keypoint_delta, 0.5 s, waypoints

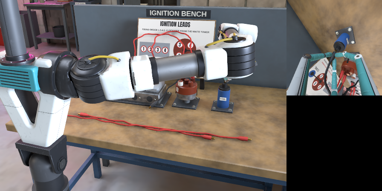R 359 534 1279, -5 81 58, -93 17 -32, 12, tips 0 -14 198, 8 4 197, -12 8 198. Base. Camera 699, -2 43 90, 100 4 0

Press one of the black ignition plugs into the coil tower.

R500506500488502495511497503t499513496i489493496m515485493 B500500500
